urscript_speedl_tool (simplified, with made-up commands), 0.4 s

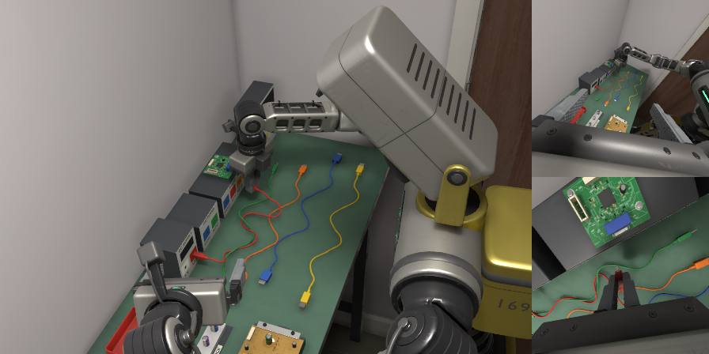R -90 998 1113, -5 100 4, 59 0 80, 11. L -134 671 572, 9 43 90, 100 -8 -6, 110. Base. Camera 1071, -4 66 75, 100 6 0

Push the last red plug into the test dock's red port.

right: speedl(in_tool([0.033, -0.015, 0.055, 0.04, 0.00, -0.53]), a=5)
right: rq_move(255)
left: speedl(in_tool([0.000, 0.000, 0.000, 0.00, 0.00, 0.00]), a=5)
left: rq_move(0)
set_base([0.000, 0.000, 0.000])
